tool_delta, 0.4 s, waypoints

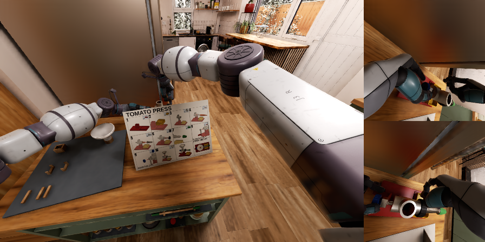R -85 446 686, 12 87 -47, 30 42 86, 0, tips 44 96 117, 41 136 150, 8 50 80. L -226 478 670, 99 13 7, 14 -69 -71, 23, tips 24 -26 154, 23 -85 154, 9 -54 92. Base. Head -10 41. Camera 594, 0 66 76, 100 0 0

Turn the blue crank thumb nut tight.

R500499500t500500500i500500500m500500500 L490532504500500500496t496495499i500498500m500500500 B500500500
